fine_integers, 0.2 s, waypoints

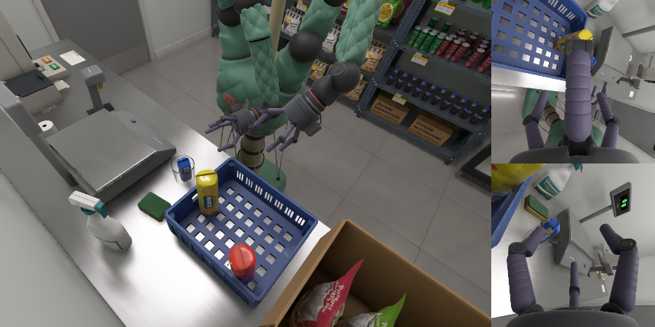R 474 142 185, 95 -31 -11, 11 1 99, 90. L 464 344 304, 60 -34 -72, 57 -45 69, 102. Camera 898 579 832, -51 -35 -79, -64 76 8
47388,14151,18477,14013,10654,9008,8976,46353,34449,30449,21865,11108,5401,10193

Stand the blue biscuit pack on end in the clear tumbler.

done
